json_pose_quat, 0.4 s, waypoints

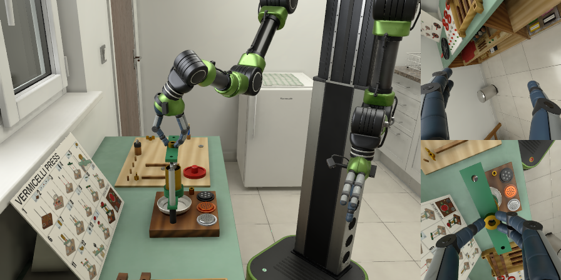R 685 -112 266, -4 2 -100, -59 81 4, 17, tips 0 -18 145, 12 16 147, -12 17 146. L 473 365 167, 67 24 -70, -66 -24 -71, 126, tips 0 75 145, 12 -74 147, -12 -74 147. Base. Camera 1292 731 683, -62 -69 -37, -74 67 1
{"right": {"position": [0.685, -0.112, 0.266], "rotation": [0.015, 0.309, -0.951, -0.016], "gripper": 0.017, "thumb": [0.000, -0.018, 0.145], "index": [0.012, 0.016, 0.147], "middle": [-0.012, 0.017, 0.146]}, "left": {"position": [0.473, 0.365, 0.167], "rotation": [0.317, -0.754, 0.531, -0.221], "gripper": 0.126, "thumb": [0.000, 0.075, 0.145], "index": [0.012, -0.074, 0.147], "middle": [-0.012, -0.074, 0.147]}, "base": [0.000, 0.000, 0.000]}

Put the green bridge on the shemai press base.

{"right": {"position": [0.685, -0.112, 0.261], "rotation": [0.018, 0.306, -0.952, -0.017], "gripper": 0.002, "thumb": [0.000, -0.003, 0.139], "index": [0.012, 0.002, 0.142], "middle": [-0.012, 0.005, 0.142]}, "left": {"position": [0.473, 0.365, 0.168]}}
